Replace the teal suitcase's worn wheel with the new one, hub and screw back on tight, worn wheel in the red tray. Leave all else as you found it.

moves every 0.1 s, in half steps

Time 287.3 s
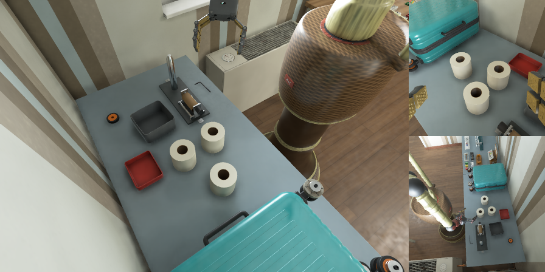C555 R511618418484556419402502520132e565485459

R503498498
B502496500
B506486500
B511473500
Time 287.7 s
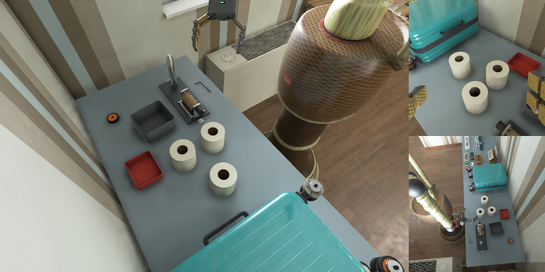C555 R509617419484556419402501520132e563485461

B517461500
B521452500
B524446501
B524444501
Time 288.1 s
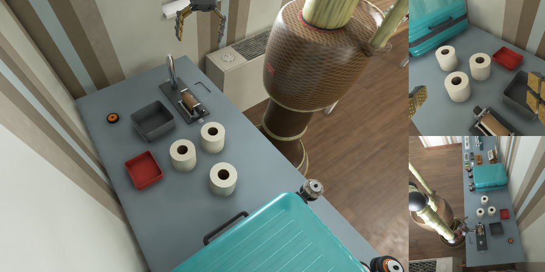C555 R492618438484556419402502520132e548485477

B524445500
R508494497 B521450500
B518459500
B513471500
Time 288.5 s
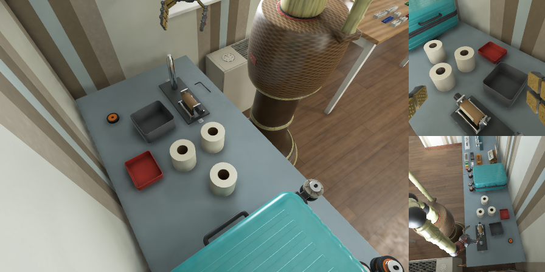C555 R478618454484556419402502520132e534484494

B507484500
hold
hold
hold
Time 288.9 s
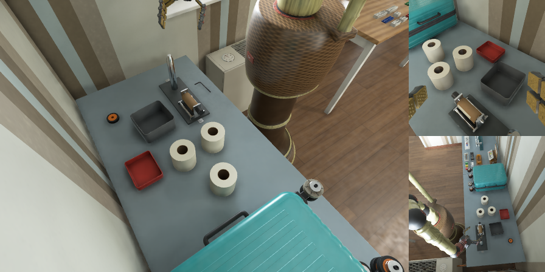C555 R478617455484556419402502520132e531484497

hold
hold
hold
hold
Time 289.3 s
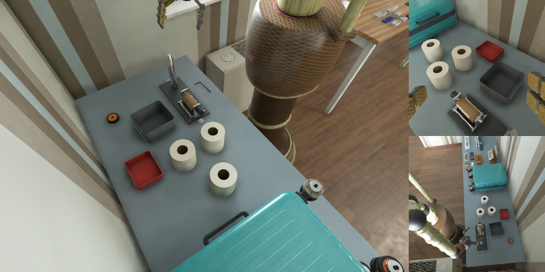C555 R476618456484556419402502520132e531485497

hold
hold
hold
R498492475507498503460
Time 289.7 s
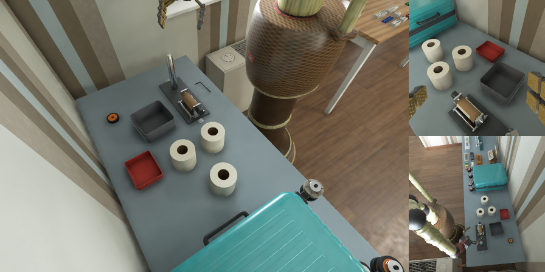C555 R477618455484556419402502520132e531485497

R495486451512496507460
R492482429516496511460
R493480419518498512500
R492478417518498512460
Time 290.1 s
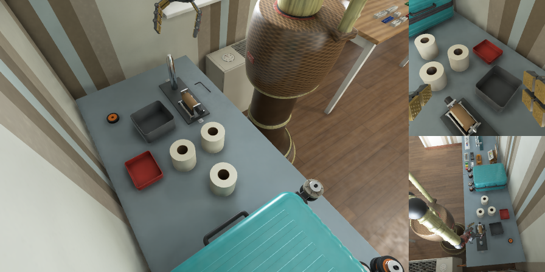C555 R474614440482564426402492517119e536479486

R490476421518498512460
R490478428515500512460
R490480437512500511460
R495486456508500509460
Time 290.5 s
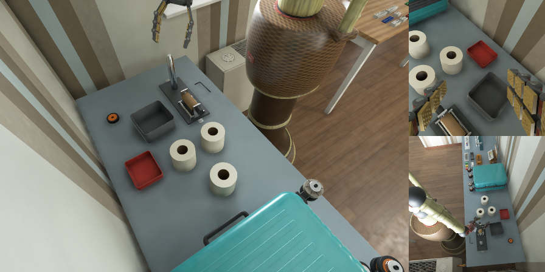C555 R472611424477571433403483515083e543474474

R498490471504500507460
R501494487502500503460
R501494497499500503460
R500496504498500501460
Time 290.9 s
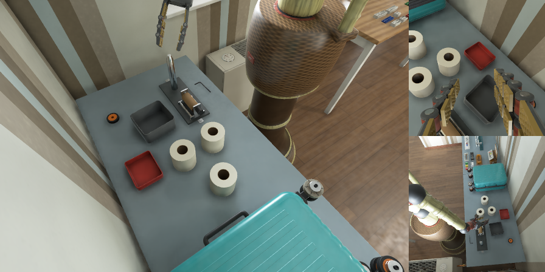C555 R472610421475571434403480515046e545473472

R500498504500500500465
hold
R503496501
hold
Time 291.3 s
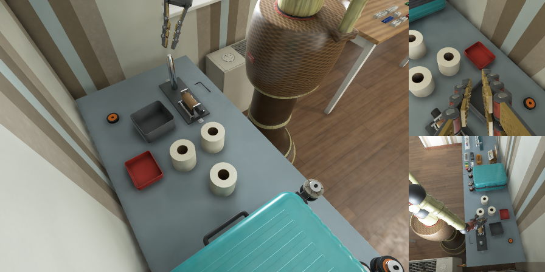C555 R471610422475571434403480515016e545473472

hold
R502496503
R502494503
hold
R504496502
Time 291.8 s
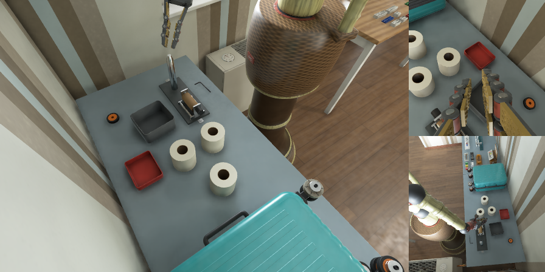C555 R472609422475571434403480515016e546473472

hold
hold
R501500502
R501510502e493516500
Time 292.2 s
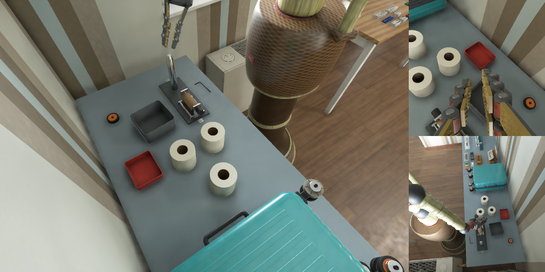C555 R472610422475571434403480515016e546473472

R501526502e494532499
R504542502e492546498
R503550501e487552499
R501546502e490550499
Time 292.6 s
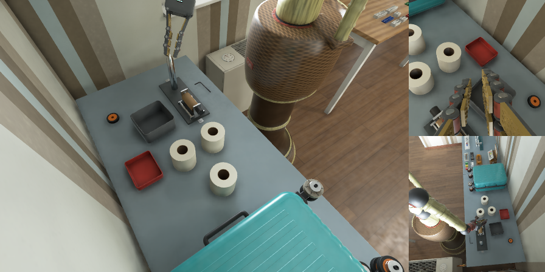C555 R472620422475571434403480515016e545481472

R501542502e494548499
R502538503e497546499
R504536502e497544499
R501524502e503536501
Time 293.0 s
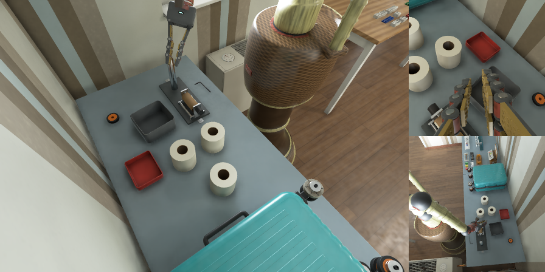C555 R472629422475571434403480515016e545490472

R501510502
hold
hold
hold
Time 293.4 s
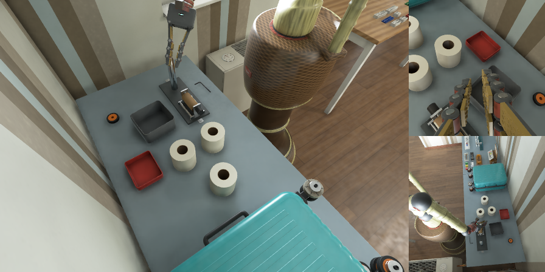C555 R472629422475571434403480515016e546492472

hold
R524494470504498495500
R548492441508494490500
R564490418511490488500
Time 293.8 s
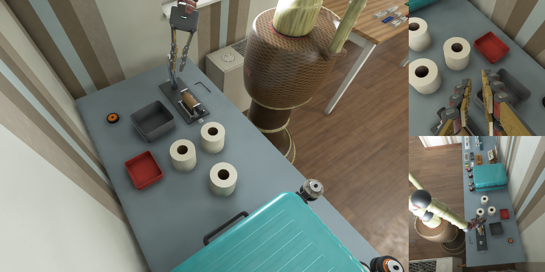C555 R478629414480575436402484511016e548491469

R568488413511490488500
R570488412511490488500
R569488415513488487500
R569488415514488489500
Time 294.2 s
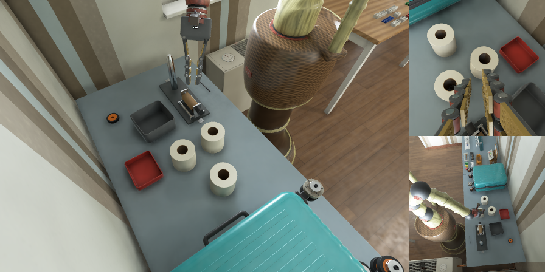C555 R492627394492582443400492503016e554486460

R566490415514488489500
R568488413513490491500
R568488413515490493500
R569488415515490493500
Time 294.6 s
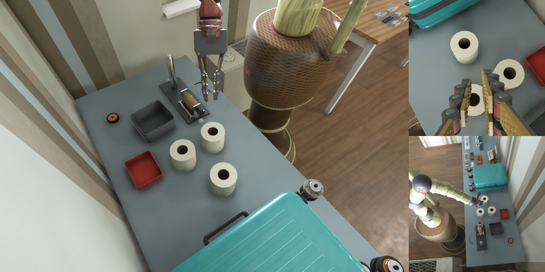C555 R506625375501588453400498495016e558483450

R567488416515490493500
R568490418516490495500
R572490420516492495500
R579492423515492497500
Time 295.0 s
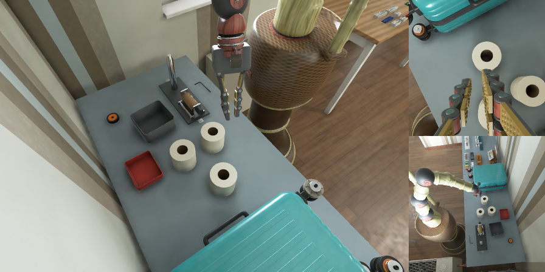C555 R521624356507594465401503488016e561483439

R582494428515492497500
R585494433514492500500
R588496437514492500500
R593500441516492502500
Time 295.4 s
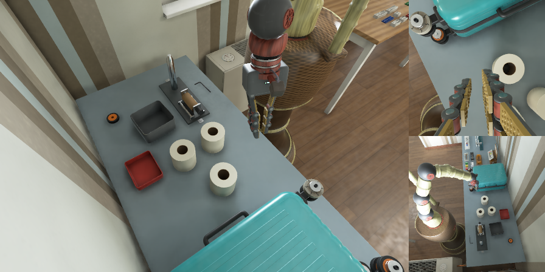C555 R540624341508597477402504483016e567485429

R594502442516492502500
R595502444514492503500
R593502445515492505500
R594504447513492506500
